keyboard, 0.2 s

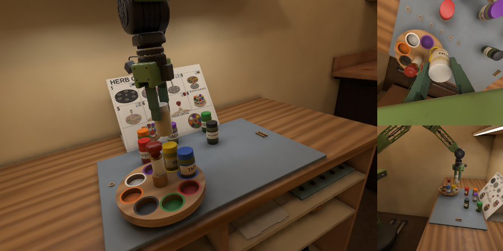R -90 174 494, 0 100 0, 32 0 95, 43. Base. Camera 372, -4 39 92, 99 11 0

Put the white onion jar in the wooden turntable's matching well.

> a33 f2 s30 x6
